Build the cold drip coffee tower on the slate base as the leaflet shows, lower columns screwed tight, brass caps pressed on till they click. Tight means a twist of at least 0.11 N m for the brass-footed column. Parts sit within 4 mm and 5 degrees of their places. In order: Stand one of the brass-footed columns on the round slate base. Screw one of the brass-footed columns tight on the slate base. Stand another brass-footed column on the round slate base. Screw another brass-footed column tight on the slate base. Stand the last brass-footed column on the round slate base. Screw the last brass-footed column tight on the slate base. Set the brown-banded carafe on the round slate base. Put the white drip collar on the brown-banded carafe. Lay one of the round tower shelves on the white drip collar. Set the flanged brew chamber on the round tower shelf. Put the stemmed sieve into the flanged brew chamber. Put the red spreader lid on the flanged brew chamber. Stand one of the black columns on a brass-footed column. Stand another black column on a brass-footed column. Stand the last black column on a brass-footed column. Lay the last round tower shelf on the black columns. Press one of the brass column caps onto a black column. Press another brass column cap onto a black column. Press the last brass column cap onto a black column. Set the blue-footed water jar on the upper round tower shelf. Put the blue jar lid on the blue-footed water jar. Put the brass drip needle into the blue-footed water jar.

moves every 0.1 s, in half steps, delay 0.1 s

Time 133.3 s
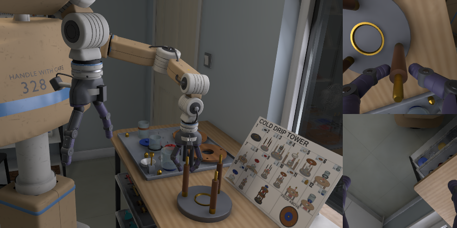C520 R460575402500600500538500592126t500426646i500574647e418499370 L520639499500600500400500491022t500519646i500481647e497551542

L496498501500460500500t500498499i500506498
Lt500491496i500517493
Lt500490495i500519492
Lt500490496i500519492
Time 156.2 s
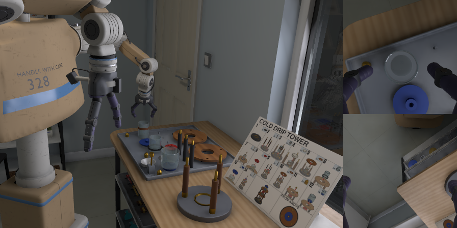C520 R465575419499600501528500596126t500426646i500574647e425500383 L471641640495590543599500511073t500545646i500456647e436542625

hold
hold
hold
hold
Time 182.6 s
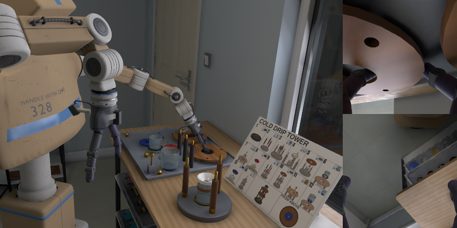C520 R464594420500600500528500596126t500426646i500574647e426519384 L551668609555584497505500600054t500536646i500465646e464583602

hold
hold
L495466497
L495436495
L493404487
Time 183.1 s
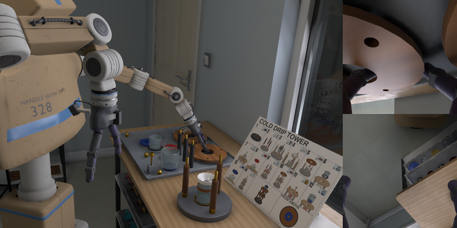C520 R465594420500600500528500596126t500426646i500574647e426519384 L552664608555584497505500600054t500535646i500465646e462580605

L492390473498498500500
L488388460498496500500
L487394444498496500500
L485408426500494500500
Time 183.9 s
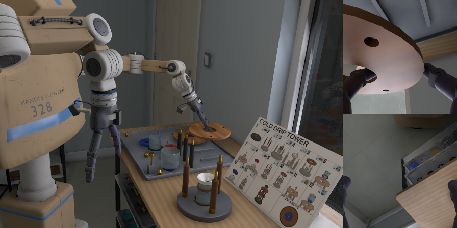C520 R464594420500600500528500596126t500426646i500574647e426519384 L547631587555583501498500600054t500535646i500465646e460569610

L477468386498488500500e555490446
L477470384500488500500e561472436
L476468382500488500500e566458421
L476472380499488502500e564442413
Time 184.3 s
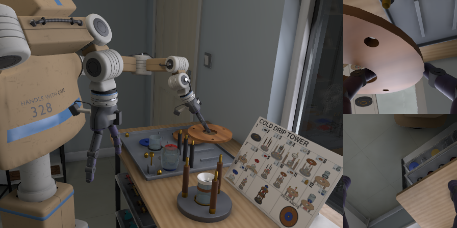C520 R465594420500600500528500596126t500426646i500574647e426519384 L543624562555583506488500599054t500535646i500465646e473565596

L474476381499488502500e558424398
L475478385500488500500e550422388
L473482387500488500500e537428378
L473486385500488500500e526440366
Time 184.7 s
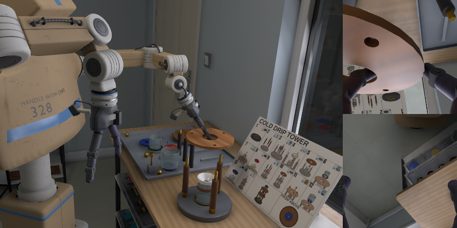C520 R465594420500600500528500596126t500426646i500574647e426519384 L539621541554584510481501598054t500535646i500465646e482553581

L473490387500486502500e513452363
L476492391498488500500e500458362
L478498398498490500500e489466375
L484516432498494500500e487484411
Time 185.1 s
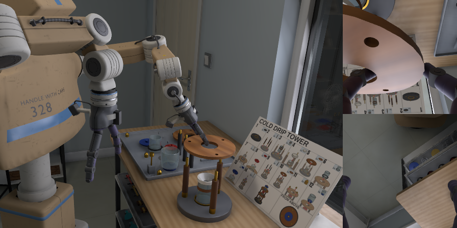C520 R465594420500600500528500596126t500426646i500574647e426519384 L534619518553584515472500596054t500535646i500465646e485542554

L489528462498496500500e491500443
L493524487
hold
hold
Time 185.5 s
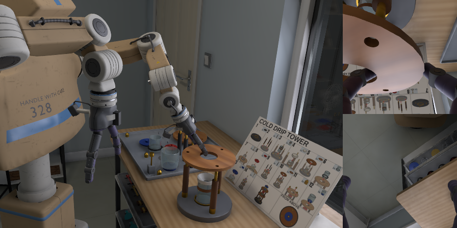C520 R464594420500600500528500596126t500426646i500574647e426519384 L532624507552584517468500595054t500535646i500465646e483540540

hold
hold
hold
L499498502
L499498504
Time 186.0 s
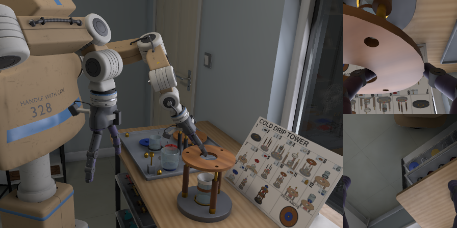C520 R464594420500600500528500596126t500426646i500574647e425519384 L532624507552584517469500595054t500535646i500465646e483540540

L499498504
hold
hold
hold
L496498501500500498500
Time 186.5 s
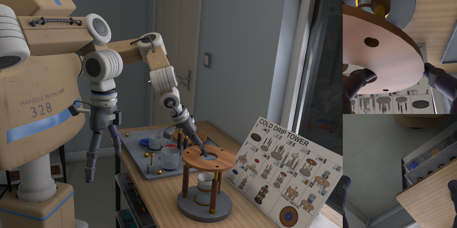C520 R464594420500600500528500596126t500426646i500574647e425519384 L533624508552584517469500595054t500535646i500465646e483540541

L496504501498500499500
L497508503498500499500
L497508503
L496508501
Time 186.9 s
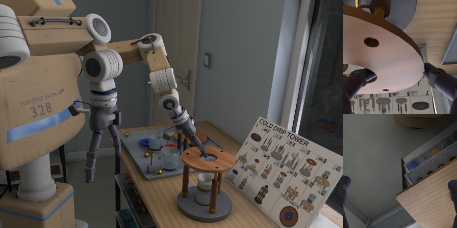C520 R464594420500600500528500596126t500426646i500574647e425519384 L532626508552584516468501595054t500535646i500465646e484541541

L498508500
L498508500
L496508501
L498510500
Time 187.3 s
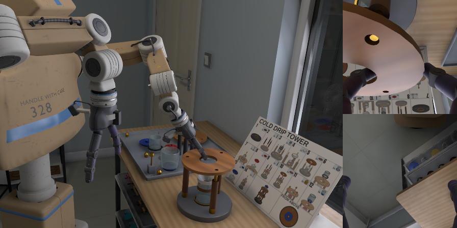C520 R464594420500600500528500596126t500426646i500574647e426519384 L532628508552584516468501595054t500536646i500465646e484543541

L498510500
L498508500
L496506501
L496508501
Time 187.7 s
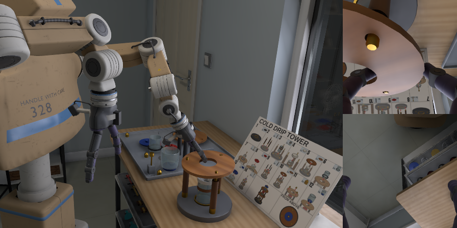C520 R464594420500600500528500596126t500426646i500574647e426519384 L532631508552584516468501595054t500536646i500465646e484545540

L498508499
L498508500
L498506500
L496494501
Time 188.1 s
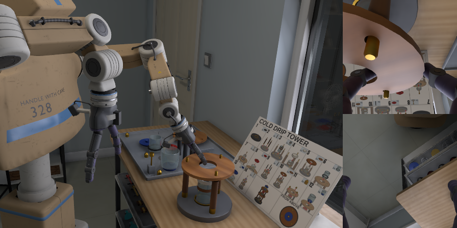C520 R464594420500600500528500596126t500426646i500574647e425519384 L532633508552584516468501595054t500536646i500465646e484546540

hold
hold
L498496500
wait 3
L498498500
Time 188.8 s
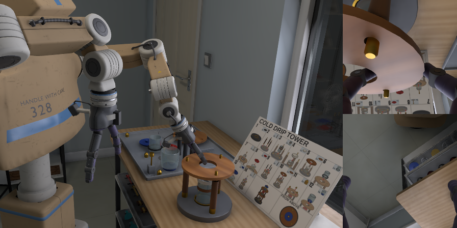C520 R464594420500600500528500596126t500426646i500574647e425519384 L532632508552584516468501595054t500536646i500465646e484546540

L498500500
L498502500
L498504500
L498506500
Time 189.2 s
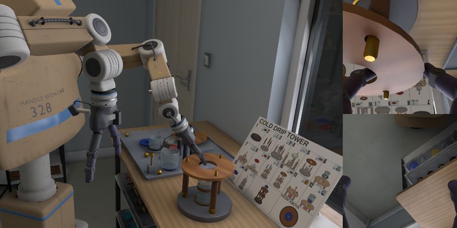C520 R464594420500600500528500596126t500426646i500574647e426519384 L532633508552584516468501595054t500536646i500465646e484546540

L498506500
L498506500
L498506500
hold
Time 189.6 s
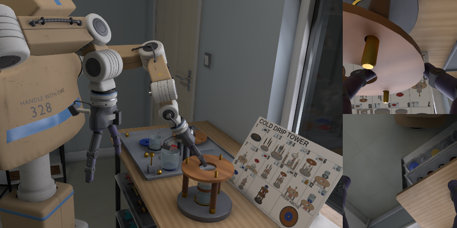C520 R464594420500600500528500596126t500426646i500574647e426519384 L533635508552584516468501595054t500536646i500465646e484548540

hold
L498496500
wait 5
Lt500480496i500529492
Lt500495499i500507499
L498496500t500502500i500499500
Lt500503500i500497500
Lt500505500i500494500
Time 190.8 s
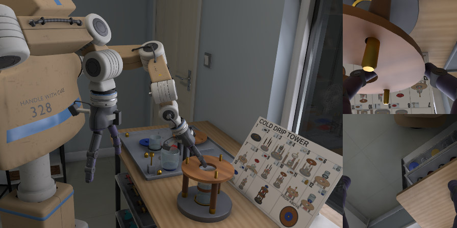C520 R464594420500600500528500596126t500426646i500574647e426519384 L533635508552584516469502595058t500538646i500464646e484548540

L496496501t500505500i500493500
Li500495500
L497492503t500504500i500495500
L495472505
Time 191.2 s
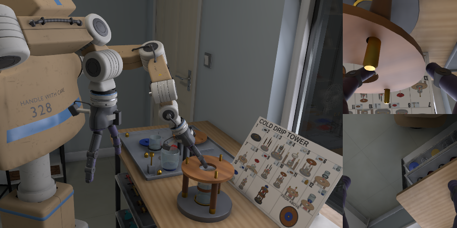C520 R464594420500600500528500596126t500426646i500574647e426519384 L533635508552584516469502595069t500544646i500458647e485548540

L493450512500498500500t500501500i500498500e496466509
L481446533499494502500e496454526
L469458561499490504500e495450540
L460480583499486504500e496460554
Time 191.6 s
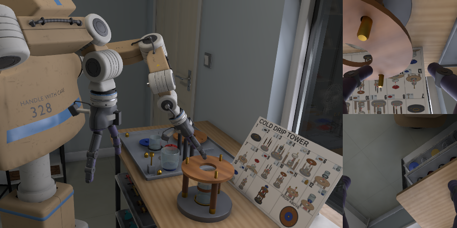C520 R464594420500600500528500596126t500426646i500574647e425519384 L530626512551584517466502594073t500545646i500455647e484541543

L453498599499484504500e495468559
L449508605499484504500e495478565
L449512605499482506500e496492569
L448516603499482506500e495502573
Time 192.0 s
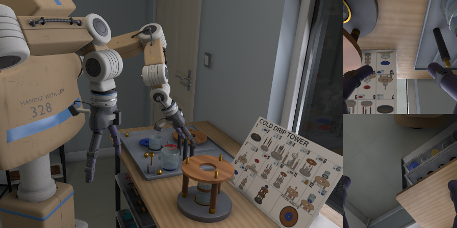C520 R464594420500600500528500596126t500426646i500574647e426519384 L521626532548585521457502590073t500545646i500455647e483534556

L450520602499482506500
L450520600499484504500
L452520600499484504500
L450520600499482504500
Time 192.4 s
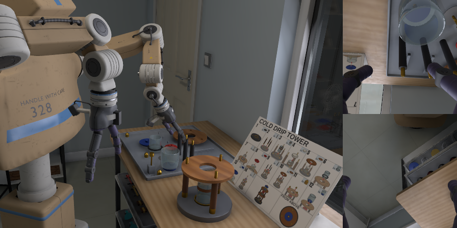C520 R464594420500600500528500596126t500426646i500574647e425519384 L511631553542587525446502584073t500545646i500455647e481535573

L449520598499482504500
L449518598499484504500
L450518600499484504500
L450518600499484504500
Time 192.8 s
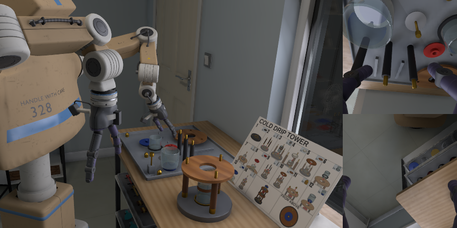C520 R464594420500600500528500596126t500426646i500574647e426519384 L501635574536589528437501577073t500545646i500455647e474539592

L450520600499482504500
L452522593499484502500
L456526584499486502500e406566582
L467534559499490502500e434558552
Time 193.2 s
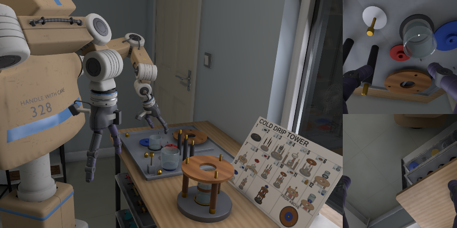C520 R464594420500600500528500596126t500426646i500574647e426519384 L491640594530590530428501570073t500545646i500455647e458548613

L480538536e470534521
L493526512502496500500e497514503
hold
hold
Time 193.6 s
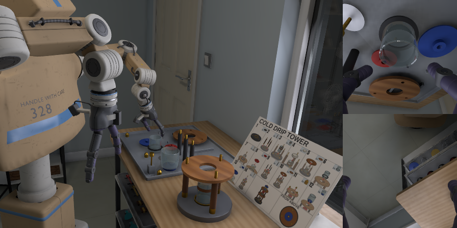C520 R465594420500600500528500596126t500426646i500574647e425520384 L488647600528591531425500566073t500545646i500455647e448557619

hold
hold
hold
L497496497
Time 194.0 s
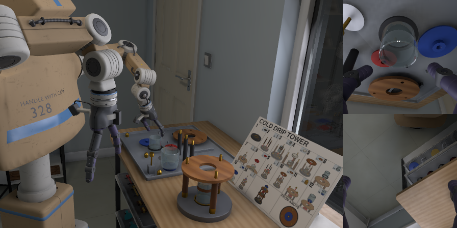C520 R464594420500600500528500596126t500426646i500574647e425519384 L487647600528591531425500566073t500545646i500455647e448557619

hold
L497496497
hold
hold
hold
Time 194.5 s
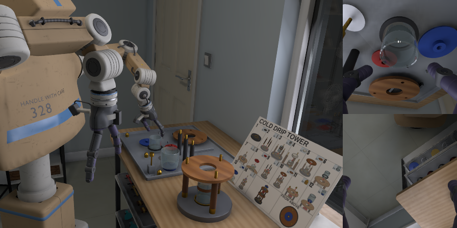C520 R464594420500600500528500596126t500426646i500574647e425519384 L487647600528591531425500566073t500545646i500455647e449557619

L498516499
L498534500t500494500i500506500
L496542501t500487500i500512500e509516496
L496538499i500512500e506520499
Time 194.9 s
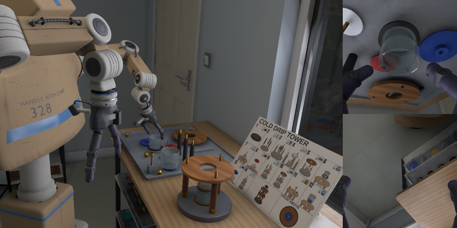C520 R464594420500600500528500596126t500426646i500574647e425519384 L488652600528591532425500566068t500542646i500458647e450557618

L496522499t500498500i500504500
L498506499t500490498i500517497
Lt500479494i500533490
Lt500471491i500542484
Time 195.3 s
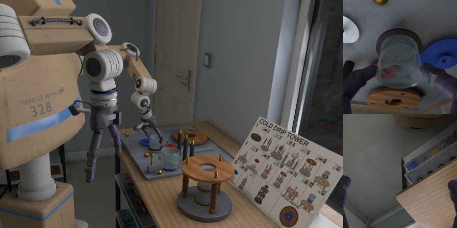C520 R464594420500600500528500596126t500426646i500574647e426519384 L487656600528591532425500566054t500535646i500465646e451560618

L498492499
L499470496500502500500t500470491i500542484
L502446489500504500500
L511426469500512500500
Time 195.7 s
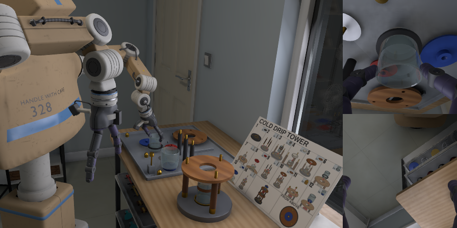C520 R465594420500600500528500596126t500426646i500574647e426519384 L488651599528591531426500567052t500534645i500465646e449559619

L522418445500520500500
L533426429502526500500e553460463
L538436415502530500500e566448450
L539444413502532500500e563444444
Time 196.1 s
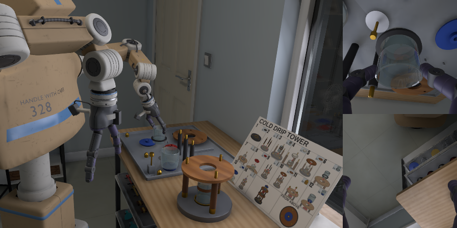C520 R465594420500600500528500596126t500426646i500574647e426519384 L494637586534591525439501579052t500534645i500465646e458551613

L538448409500534500500e554446442
L538452409500536500500e546452442
L540456406500536500500e542456441
L541460404500536500500e537452438
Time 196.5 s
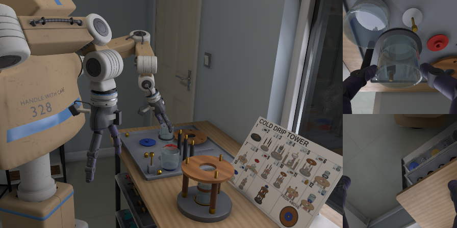C520 R464594420500600500528500596126t500426646i500574647e426519384 L502629570538591518457500590052t500534645i500465646e466543604

L543462402498536500500e530456437
L541464404500536500500e526468445
L541464404500538500500e524478445
L539468404498538500500e521484450
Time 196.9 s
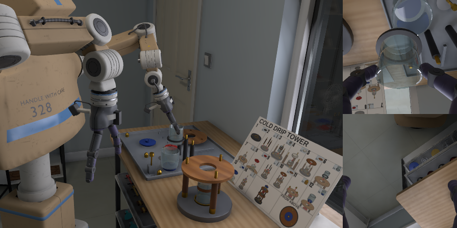C520 R465594420500600500528500596126t500426646i500574647e426519384 L511622550541591508482499598052t500534645i500465646e473534591

L543468404498538499500e521490448
L543468404498538499500e521498448
L543470404500536498500
L543470404500536498500
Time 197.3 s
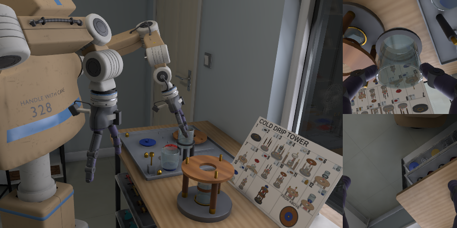C520 R464594420500600500528500596126t500426646i500574647e426519384 L521616530542591496509500600052t500534645i500465646e477532581

L543474404500536498500
L543478404498538499500
L543482404498538500500
L540488408498536499500
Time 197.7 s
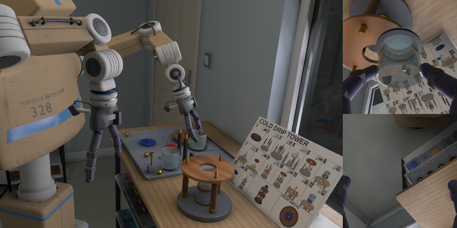C520 R464594420500600500528500596126t500426646i500574647e426519384 L530612509539591485534500594052t500534645i500465646e481531568

L535498420500530498500
L525516447500520498500
L512530473500512498500
L503524493
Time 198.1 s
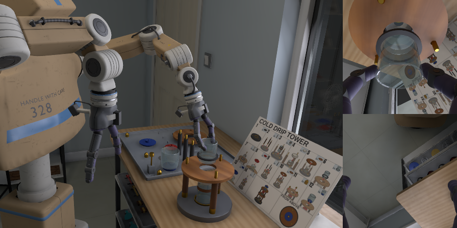C520 R464594420500600500528500596126t500426646i500574647e425519384 L537613495535591478551500586052t500534645i500465646e483534555

hold
hold
hold
hold
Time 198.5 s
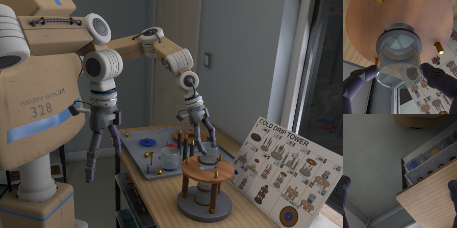C520 R464594420500600500528500596126t500426646i500574647e425519384 L537616494536591478553500585052t500534645i500465646e484536554

hold
hold
L497498503
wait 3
L497498503
L497504503
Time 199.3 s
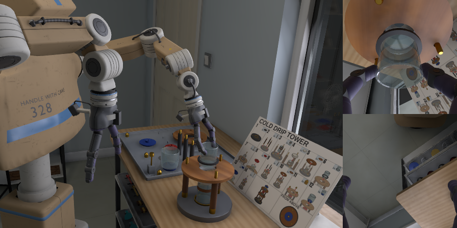C520 R464594420500600500528500596126t500426646i500574647e425519384 L538616494536591478553500585052t500534645i500465646e484536554

L497508505498500500500
L499508502e501504496
L498506500
L496506501
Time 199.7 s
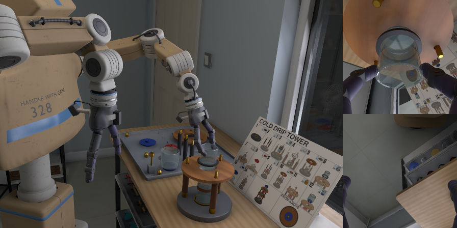C520 R464594420500600500528500596126t500426646i500574647e425519384 L538618495536591477552501585052t500534645i500465646e484537555

L496508501
L497506503
L498506500
L498506500
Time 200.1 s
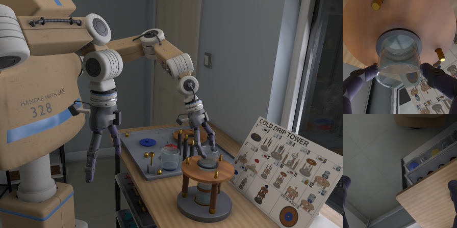C520 R464594420500600500528500596126t500426646i500574647e425519384 L538620495536591477553501585052t500534645i500465646e484538555

L496506501
L496506501
L496506501
L498504500
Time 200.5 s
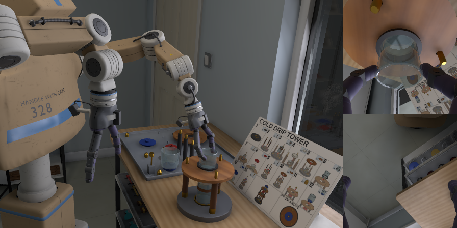C520 R464594420500600500528500596126t500426646i500574647e425519384 L538622495536591477553501585052t500534645i500465646e484539555

hold
hold
Lt500485497i500523495
L497498503t500499500i500501500
Lt500502500i500498500
